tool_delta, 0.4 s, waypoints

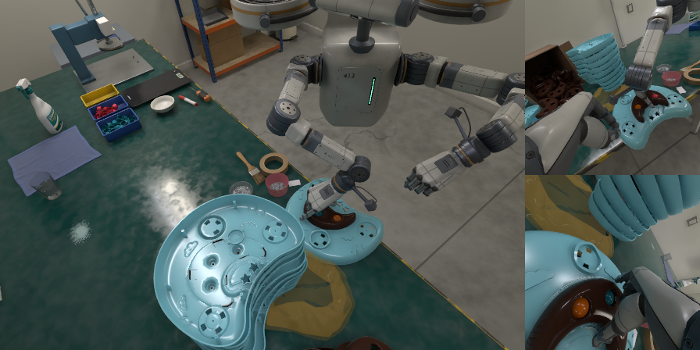R 98 857 590, -10 96 27, -92 1 -40, 72, tips 15 -12 123, 15 106 124, 6 43 74, -10 41 66, -21 40 59. L 333 683 540, -26 94 20, 88 15 45, 0, tips 15 -39 124, 17 -51 125, 6 -44 69, -10 -41 61, -21 -40 55. Camera 904, -7 74 66, 99 10 0

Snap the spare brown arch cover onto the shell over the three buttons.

R497501488t500501500i500501500m500500500r500500500l500499501 L501500500t500496499i500503499m500500500r500500500l500500500
